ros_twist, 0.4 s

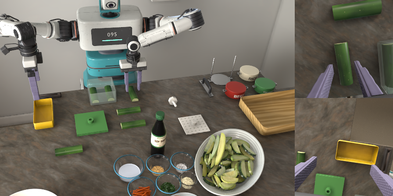R 460 -353 212, 0 0 -100, -100 -7 0, 128. L 294 85 43, 0 0 -100, 7 -100 0, 50. Base. Camera 1623 -128 1022, -77 17 -61, 19 98 3

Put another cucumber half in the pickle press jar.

right_twist: {linear: {x: 0.000, y: 0.000, z: 0.000}, angular: {x: 0.00, y: 0.00, z: 0.00}}
right_gripper: {position: 0.128}
left_twist: {linear: {x: 0.002, y: 0.000, z: -0.036}, angular: {x: -0.01, y: 0.00, z: 0.00}}
left_gripper: {position: 0.046}
cmd_vel: {linear: {x: 0.000, y: 0.000}, angular: {z: 0.000}}
